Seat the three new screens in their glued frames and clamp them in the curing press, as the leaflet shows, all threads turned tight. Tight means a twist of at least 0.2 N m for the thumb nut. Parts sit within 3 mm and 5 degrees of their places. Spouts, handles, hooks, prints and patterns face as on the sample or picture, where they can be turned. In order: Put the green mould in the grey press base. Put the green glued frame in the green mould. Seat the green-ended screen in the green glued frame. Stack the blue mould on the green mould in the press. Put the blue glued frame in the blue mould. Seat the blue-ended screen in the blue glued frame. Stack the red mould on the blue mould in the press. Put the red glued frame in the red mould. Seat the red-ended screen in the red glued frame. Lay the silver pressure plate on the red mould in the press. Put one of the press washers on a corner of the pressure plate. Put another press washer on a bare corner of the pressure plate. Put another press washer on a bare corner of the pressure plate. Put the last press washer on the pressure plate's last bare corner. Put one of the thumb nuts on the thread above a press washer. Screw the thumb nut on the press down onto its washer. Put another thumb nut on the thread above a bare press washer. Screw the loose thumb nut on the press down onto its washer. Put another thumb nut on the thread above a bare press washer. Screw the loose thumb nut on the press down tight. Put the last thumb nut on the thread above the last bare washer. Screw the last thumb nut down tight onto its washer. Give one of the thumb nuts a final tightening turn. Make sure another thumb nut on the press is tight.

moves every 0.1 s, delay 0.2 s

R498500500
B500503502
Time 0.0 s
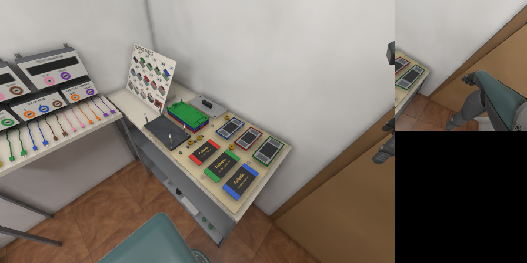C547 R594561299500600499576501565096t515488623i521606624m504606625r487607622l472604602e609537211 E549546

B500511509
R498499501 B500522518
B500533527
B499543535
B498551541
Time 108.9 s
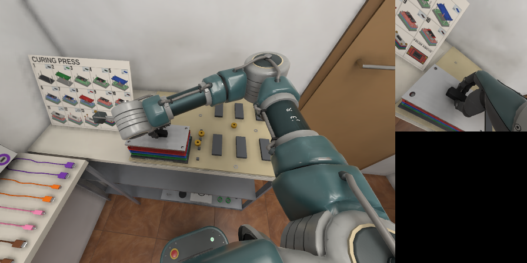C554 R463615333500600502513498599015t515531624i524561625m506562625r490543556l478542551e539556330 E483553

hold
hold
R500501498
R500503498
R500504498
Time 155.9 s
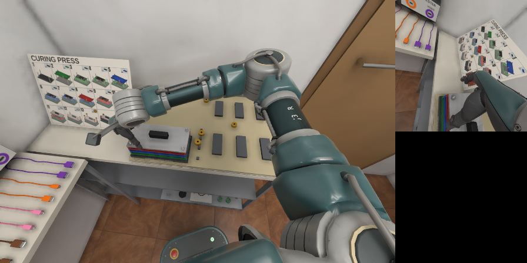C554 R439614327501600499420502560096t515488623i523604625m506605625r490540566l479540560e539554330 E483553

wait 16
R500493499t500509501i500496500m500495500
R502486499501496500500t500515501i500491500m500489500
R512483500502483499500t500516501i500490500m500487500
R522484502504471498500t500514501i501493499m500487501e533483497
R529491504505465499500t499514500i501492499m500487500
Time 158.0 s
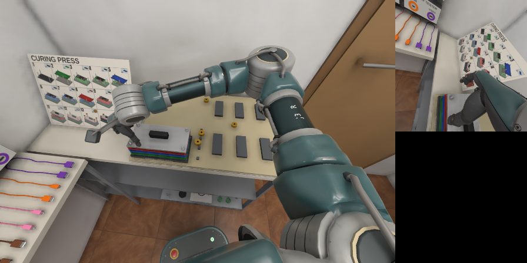C554 R440611327502600500417502556083t516499624i523596627m506599625r490540566l479540560e540553330 E483553

R531498504504463499500t500513500i500489500m500488500e539491493
R532502504504463499500t500511500i500488500m500488500e537497492
R532501505505464500500t500503500i500488500m500488500
R533502505505464501500t500502500i500494500m500495500e530511492
R533503505504464501500t500502500i500495500m500496500
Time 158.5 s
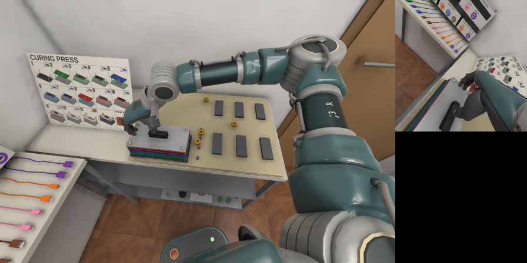C554 R456607330500600509400501494047t515518625i524580626m506579625r490540566l479540560e559546327 E483553

R533503505504463501500t500503500i500496500
R535503505504460502500i500497500m500497500r500500499l500500499
R537502506504458503500t500506499i500496499m500496499r500500497l500500497e511514495
R538503507504458503500t500501500i500499500m500499500r500501500l500499500e508510496
R538503507503458503500i500501500m500501500r500500501e504506498
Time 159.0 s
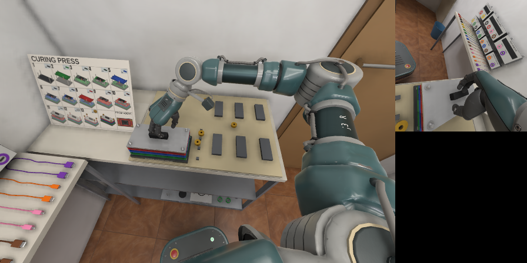C554 R476610333486598513433500425035t515522624i524572625m506572625r490540565l479540558e573557322 E483553

R538508507502458503500l500500502e499507500
R535513508501458504500i500501500e495507502
R530520507500458504500t500499500
R524527505500458503500
R515531504500460502500
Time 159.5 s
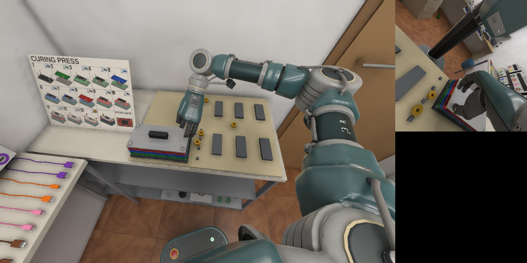C554 R494613337472596501497500400036t515522624i524573625m506573625r490540566l478539560e573559321 E483553

R508531503499464502500e475511508
R503525501499476501500
R501517500500488500500
R500508499
R500502499501499499500
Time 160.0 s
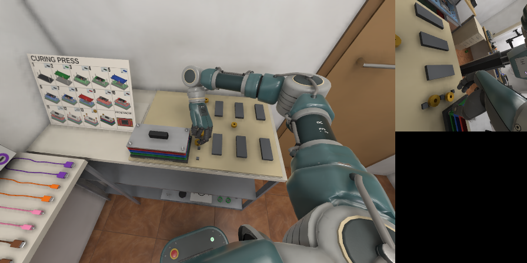C554 R500628338471594482553500415037t515521624i524573625m506573625r490540566l478539560e564566324 E483553

hold
hold
hold
R499503499
R499507498
R499510498
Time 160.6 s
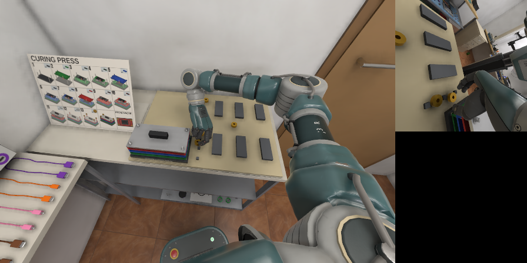C554 R500629338472594482555500416037t515521624i524573625m506573625r490540566l478539560e563567325 E483553

R499511499
R499510499
R500508499t500503500i500498500m500498500
R500505499500500499500t500505500i500495500m500495500
Rt500505500
